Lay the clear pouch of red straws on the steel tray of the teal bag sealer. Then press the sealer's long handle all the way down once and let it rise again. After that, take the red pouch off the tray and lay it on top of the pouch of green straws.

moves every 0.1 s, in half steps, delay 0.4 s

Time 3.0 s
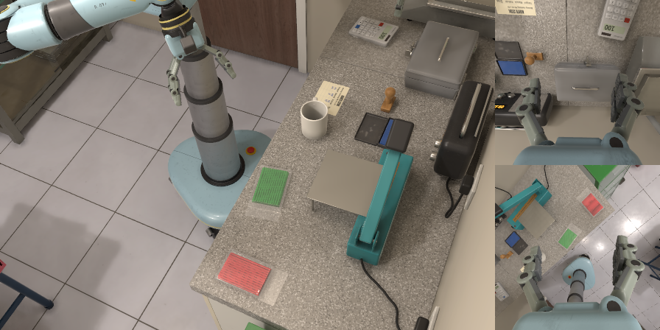C555 R456703442524590464409508460104e365662449 L587760567499600501544500590104e520728600

hold
R501512494503508499500
R504534484511520497500
R508560468519536494500
R511584454526552489500
R511602445530562486500
R510612442534568484500e511584488
R508616443533570481500e505528496
R508614443532570478500e499528502 L499498502
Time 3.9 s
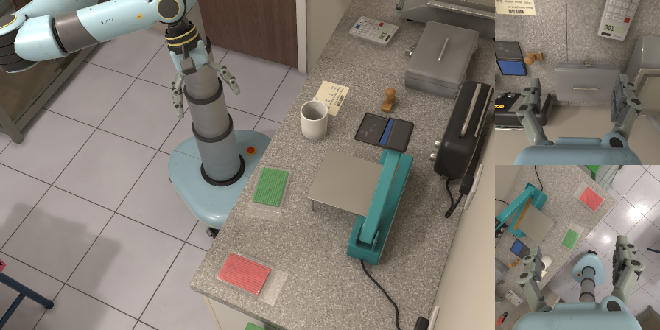C555 R458712437520593469403514479104e367667447 L587760567499600500544500590104e520728600

R506612442531570476500e497558505
R505614439530570473500
R503616438531570471500
R503616438530570469500
R501614439528572469500
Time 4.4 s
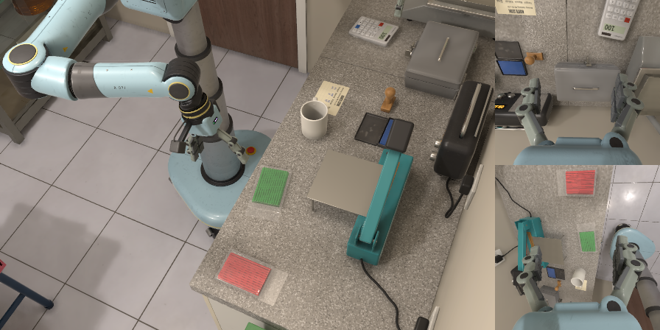C555 R460743421523596486414526545104e369683444 L587760567499600500544500590104e520728600

R499614438528572469500
R499614438529574468500
R499616438527574467500
R499612443523572469500
R499602447522568471500
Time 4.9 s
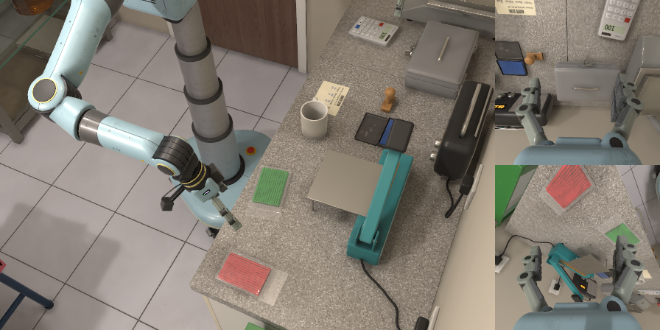C555 R461777404543590494474519594104e370716451 L587760567499600500544500590104e520728600

R499580459518556478500
R502558471513540484500
R502530483505524491500
R499510493
R499500497
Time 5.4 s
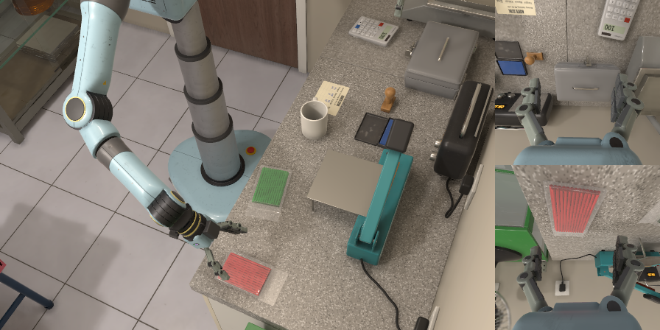C555 R461805390559579483535494594104e381736460 L587760567499600501544500590104e520728600

hold
hold
R510508498
R522522498
R529534497
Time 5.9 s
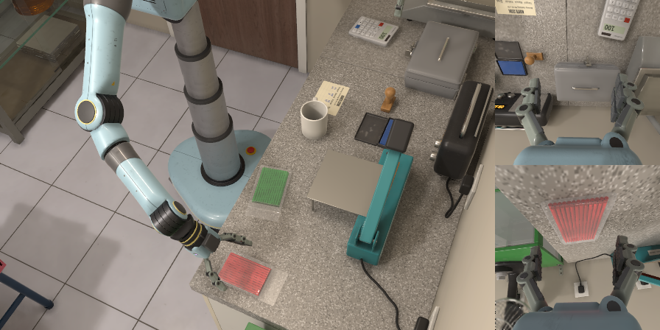C555 R461809388560577479544490589104e383738462 L587760567499600501544500590104e520728600

R527536496
R520532497500500500500
R511528497500500500477
R505518498
hold
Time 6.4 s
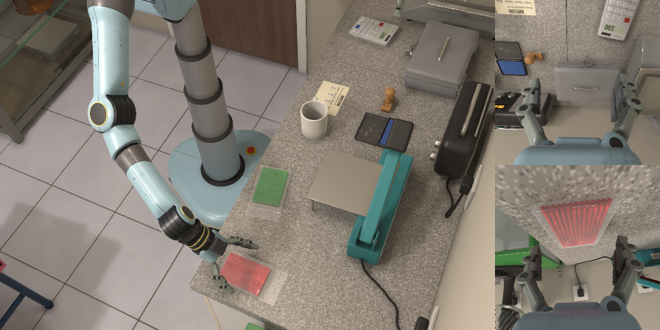C555 R466814387560577479544490589104e390741463 L587760567499600501544500590104e520728600

hold
hold
hold
R504474505
R512448511
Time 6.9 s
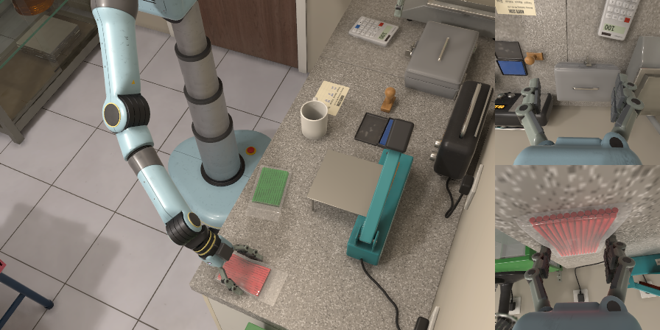C555 R468819386560577478544491589082e399742463 L587760567499600501544500590104e520728600

R533436531
R555440554
R572446570501498498500
R579452576
R582460580501498498500
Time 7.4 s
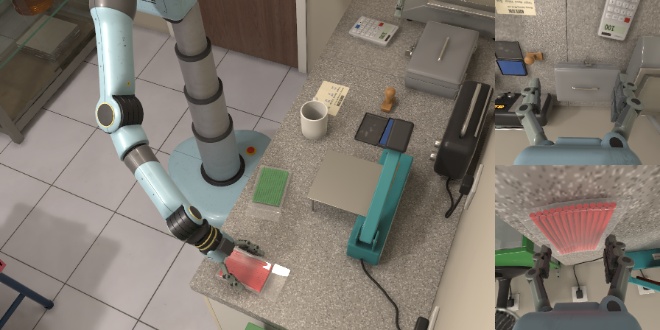C555 R470812388560577479544491589081e395742463 L587760567499600501544500590104e520727600

R583462578
R585466579
R585470579501498498500
R584476581
R584480581501498498500
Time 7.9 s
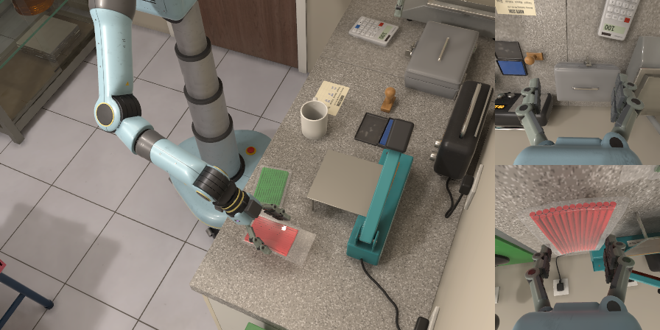C555 R491799409560577479543491590081e394748469 L587760567499600501544500590104e520727600

R585484582
R586488582500498500500
R588488577
R589492563
R584500534501498498500
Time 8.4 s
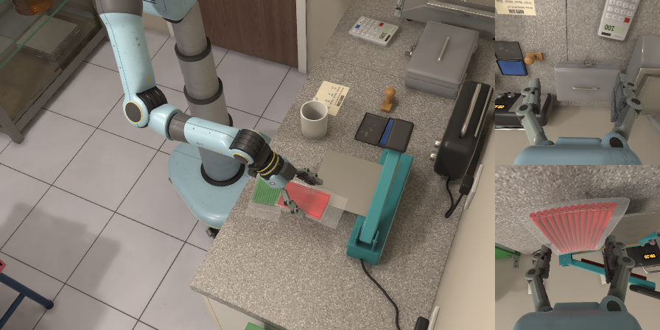C555 R514793430561577480542490590081e410756482 L587760567499600501544500590104e520728600

R577510505
R557518487
R535524485
R519528490
R508528493498500499523
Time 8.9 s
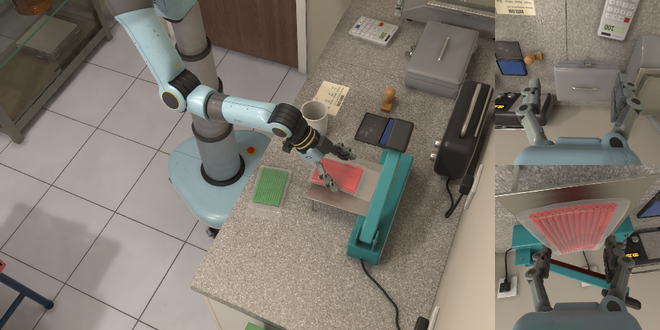C555 R535792443561577481541490591081e428757493 L587760567499600501544500590104e520728600

R503518495
R497506496
hold
hold
hold
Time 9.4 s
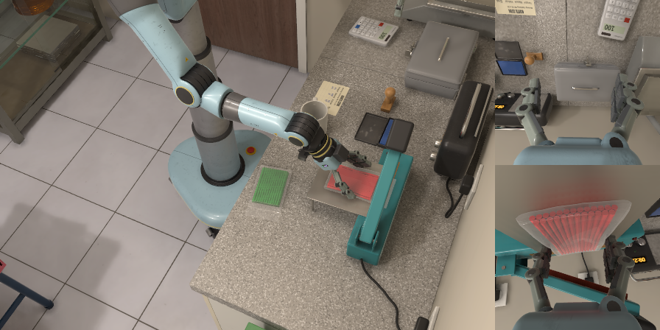C555 R543799441562576481541490591088e438752492 L587760567499600501544500590104e520728600

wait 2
R499472502
R503442504500500500480
R509416509
R516404517500500500460
R524392527500500500460
